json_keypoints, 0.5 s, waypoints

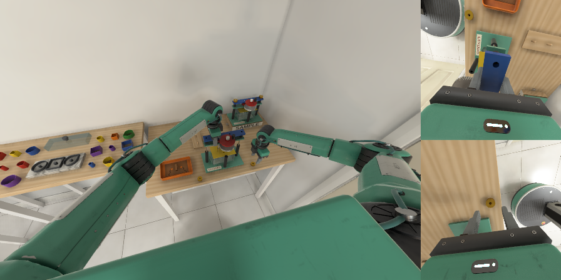R 531 -399 881, -1 0 -100, -100 -3 1, 50. L 617 -161 1005, 0 -6 -100, 100 1 -1, 36. Base. Camera 133 -22 1586, 64 -16 -75, -24 -97 0
{"right": {"points": [532.0, -399.0, 1000.6, 566.4, -397.9, 880.4, 496.0, -399.8, 880.8]}, "left": {"points": [617.8, -153.7, 1125.1, 645.0, -160.3, 1005.2, 589.3, -161.0, 1005.5]}, "base": [0.0, 0.0, 0.000]}

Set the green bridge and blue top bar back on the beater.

{"right": {"points": [531.7, -398.9, 1000.8, 566.3, -397.8, 880.6, 495.8, -399.7, 881.1]}, "left": {"points": [618.0, -152.6, 1122.8, 640.0, -160.2, 1002.8, 594.3, -160.7, 1003.2]}}
